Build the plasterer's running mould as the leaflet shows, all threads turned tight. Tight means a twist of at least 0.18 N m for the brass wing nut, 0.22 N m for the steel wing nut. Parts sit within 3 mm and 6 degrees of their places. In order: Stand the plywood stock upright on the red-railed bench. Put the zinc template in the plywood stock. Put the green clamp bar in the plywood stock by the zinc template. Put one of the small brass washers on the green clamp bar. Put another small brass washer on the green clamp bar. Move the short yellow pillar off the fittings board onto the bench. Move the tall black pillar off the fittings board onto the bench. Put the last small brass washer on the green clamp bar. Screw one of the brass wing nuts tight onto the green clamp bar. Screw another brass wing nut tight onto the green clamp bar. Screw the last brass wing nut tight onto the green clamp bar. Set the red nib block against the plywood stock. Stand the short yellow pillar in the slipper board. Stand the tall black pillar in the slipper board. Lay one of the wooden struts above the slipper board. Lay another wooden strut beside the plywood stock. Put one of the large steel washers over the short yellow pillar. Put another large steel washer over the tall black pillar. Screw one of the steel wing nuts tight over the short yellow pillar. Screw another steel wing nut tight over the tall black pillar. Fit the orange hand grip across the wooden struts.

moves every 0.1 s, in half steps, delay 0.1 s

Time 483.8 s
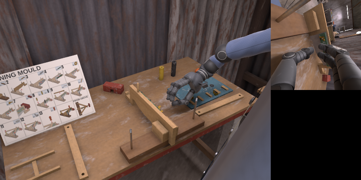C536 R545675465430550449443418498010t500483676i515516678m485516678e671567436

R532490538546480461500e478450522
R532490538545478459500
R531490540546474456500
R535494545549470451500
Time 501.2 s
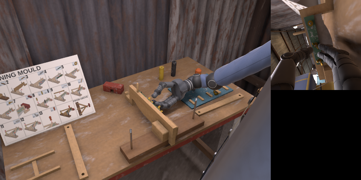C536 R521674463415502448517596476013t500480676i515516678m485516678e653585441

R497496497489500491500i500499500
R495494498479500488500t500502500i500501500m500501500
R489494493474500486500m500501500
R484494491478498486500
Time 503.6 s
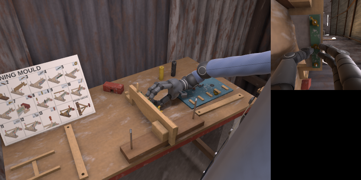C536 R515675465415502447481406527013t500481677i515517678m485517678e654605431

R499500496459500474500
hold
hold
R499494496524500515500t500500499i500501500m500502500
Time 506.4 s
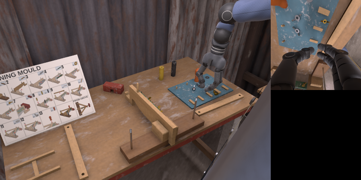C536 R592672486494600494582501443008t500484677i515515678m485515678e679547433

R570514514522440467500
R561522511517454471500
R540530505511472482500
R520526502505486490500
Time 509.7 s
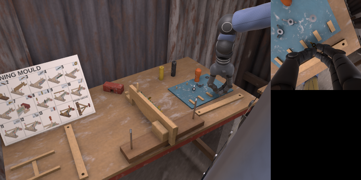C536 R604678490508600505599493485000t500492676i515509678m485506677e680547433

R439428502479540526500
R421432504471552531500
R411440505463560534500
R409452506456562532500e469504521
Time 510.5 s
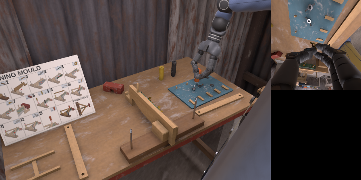C536 R571659491460586467561498420000t500492676i515508678m485506677e670549439

R410496502434550517500
R409504500431544515500
R409512500428542512500
R406520498425536509500
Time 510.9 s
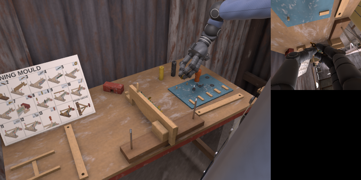C536 R549658492435555448529455416000t500492676i515508678m485506677e657562445

R404526497424530507500
R398534493422524506500e379590523
R395540490422518506500e372590517
R398542487429512503500e359592508
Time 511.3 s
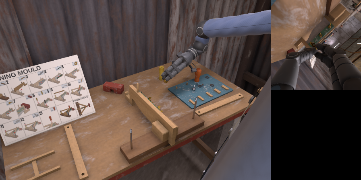C536 R530663492424524440519420444000t500492676i515508678m485506677e633580450

R405540482439508502500
R423530480461504503500
R447518480482502502500
R474506486492502501500
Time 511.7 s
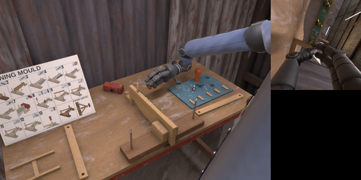C536 R512670490421500439519405476000t500492676i515508678m485506677e613594449

hold
hold
R499498496
R497498492
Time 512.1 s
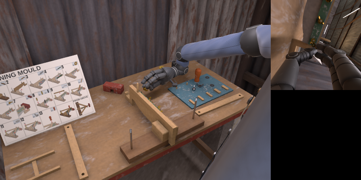C536 R510671489421498439519404478000t500492676i515508678m485506677e612595449

R496500482502502499500
R497504472
R494502477502500499500
R487498486
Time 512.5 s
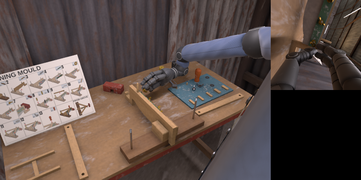C536 R509672485420499440519405477000t500492676i515508678m485506677e615598447

R483496489
R485496488
R493496492
R495498491
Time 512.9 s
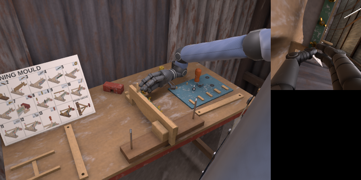C536 R507672484420499439519405477000t500492676i515508678m485506677e615598447

hold
R497496491
R497494491
R495494493
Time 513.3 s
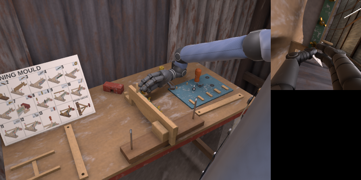C536 R506672484420499439519405477000t500492676i515508678m485506677e615599447

hold
R495494498
R494496496
R494498496
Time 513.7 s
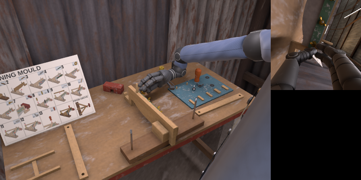C536 R505672484421499439519405477000t500492676i515508678m485506677e614599447

R497500492
hold
R497498492
R495494493
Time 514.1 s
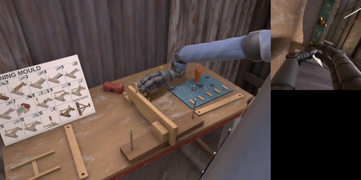C536 R505672483420499439519405477000t500492676i515508678m485506677e614599447

hold
hold
hold
hold
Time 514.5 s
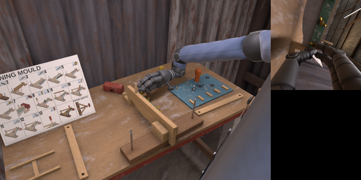C536 R505672483420499439519405477000t500492676i515508678m485506677e614599446

hold
R499496492
hold
hold
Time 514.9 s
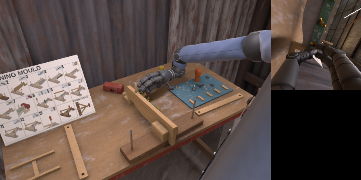C536 R505672483420499439519405477000t500492676i515508678m485506677e615600446

hold
R509496501
R517496507
R511492513498498501500
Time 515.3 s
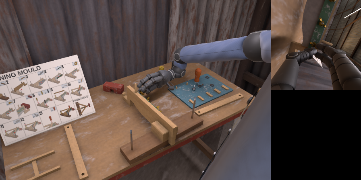C536 R506672484420499439519405477000t500492676i515508678m485506677e615598447

R500490517498494501500
R495488510e445478517
R498492501e468492507
Re482500504
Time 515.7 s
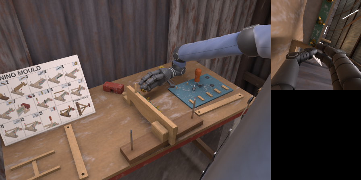C536 R507671487422498437520404478000t500492676i515508678m485506677e609595449

hold
R499496496
R498498494
R497500486500498500500
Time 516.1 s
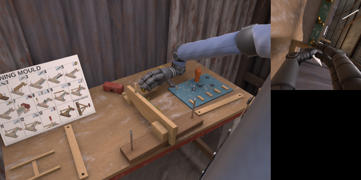C536 R507671487422498437520404478000t500492676i515508678m485506677e608595449

R497502480500496500500
R492500482
R488496485
R487496487
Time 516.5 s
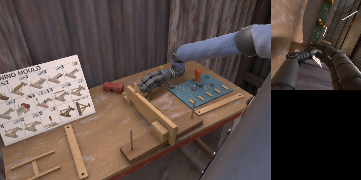C536 R506672484423498436520404479000t500492676i515508678m485506677e608595449

R490498491
R493498492
R495498493
R497498492
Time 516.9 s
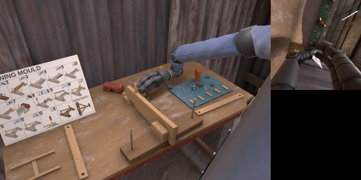C536 R504672483423498436520404479000t500492676i515508678m485506677e608596449

R497496491
R497494491
R495494493
R494494496
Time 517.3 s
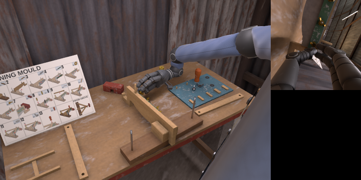C536 R503672483423498436520404479000t500492676i515508678m485506677e608596449

R494494496
R494496496
R496498495
R498500494
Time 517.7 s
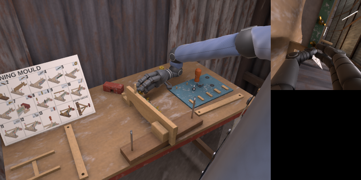C536 R502672483423498436520404479000t500492676i515508678m485506677e607596449

hold
R497496492
hold
hold
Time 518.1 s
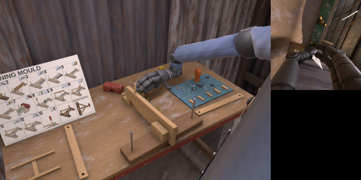C536 R502672482423498436520404479000t500492676i515508678m485506677e608597448

hold
Rt500502500i500496499m500499500
Rt500501500i500499500m500499500
Rt500499500i500501500m500502500
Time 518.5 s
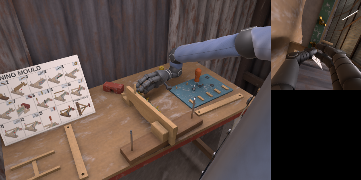C536 R502672482423498436520404479000t500491677i515509678m485506677e608597449

R498494494t500497500i500503500m500503500
Rt500496500i500504500m500505500
Rt500491500i500508500m500509501
Rt500487500i500511500m500513501
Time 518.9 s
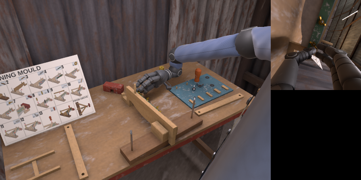C536 R502672482423498436520404479003t500487677i515513678m485511677e608597448

hold
hold
Rm500503500
hold
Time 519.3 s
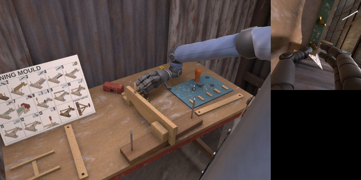C536 R502672482423498436520404479023t500476677i515522678m485522678e608597448

hold
R505500490
R514508478499502496500
R521508468498506494500
R522498461498508494500
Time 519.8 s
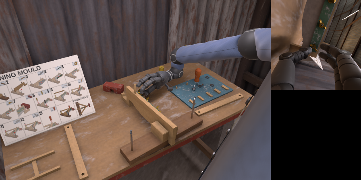C536 R505673478422500438517404479023t500476677i515522678m485522678e614600446

R520484461498508494500e583544465
R512472468498506494500e580532462
R504460482498506494500
R497456497496504495500
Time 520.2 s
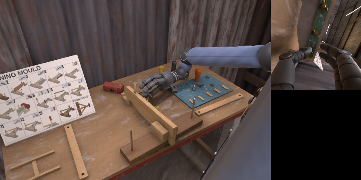C536 R507667473419503442511403480023t500476677i515522678m485522678e632609438

R489460512497502497500
R481472524497502497500
R474486530495500498500
R476506529495500498500
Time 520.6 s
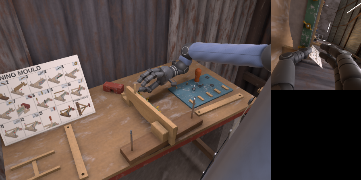C536 R503664480419502442509402483023t500476677i515522678m485522678e629606440

R480520522497500497500
R491532510497500497500
R499534496497500497500
R510532480496500495500
